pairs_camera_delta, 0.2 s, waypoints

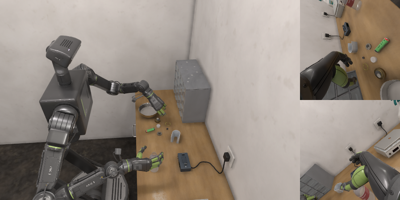R 15 260 1074, 51 -39 77, 86 26 -44, 82, tips 15 -1 124, 21 95 125, 4 95 125, -12 96 122, -28 96 107. L 78 75 1447, 47 45 76, -43 -63 64, 44, tips 15 -18 124, 24 -77 125, 6 -76 125, -10 -40 66, -21 -39 60. Camera 1074, -1 -79 -61

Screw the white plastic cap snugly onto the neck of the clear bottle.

R: position x=-12 y=+27 z=+6 rotation rx=-0.2 ry=+0.2 rz=+0.5 thumb thumb_x=+0 thumb_y=+0 thumb_z=+0 index index_x=+0 index_y=-1 index_z=+0 middle middle_x=+0 middle_y=+1 middle_z=+0 ring ring_x=+0 ring_y=+0 ring_z=+0 little little_x=+0 little_y=+0 little_z=-1 | L: position x=-1 y=+9 z=+2 rotation rx=-6.0 ry=-7.3 rz=+1.4 grip=-1 thumb thumb_x=+0 thumb_y=+0 thumb_z=+0 index index_x=+0 index_y=+0 index_z=+0 middle middle_x=+0 middle_y=+0 middle_z=+0 ring ring_x=+0 ring_y=+1 ring_z=+0 little little_x=+0 little_y=+0 little_z=+0
